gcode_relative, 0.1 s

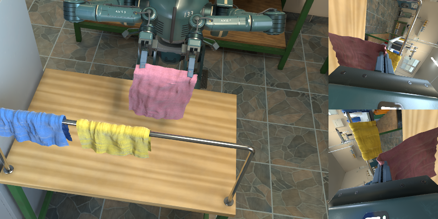R 494 -88 1177, 91 1 -42, -42 0 -91, 2. L 491 91 1170, 90 0 -43, 43 -2 90, 2. Base. Camera 1475 30 2210, -61 -1 -79, -11 99 7

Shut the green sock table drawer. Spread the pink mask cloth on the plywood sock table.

T1 G91 G1 X0.0 Y0.0 Z0.0 A0.0 B0.0 C0.0 S5.4
T2 G91 G1 X0.0 Y0.0 Z0.0 A0.0 B0.0 C0.0 S1.4
M100 (base) 0.1 -6.4 0.0
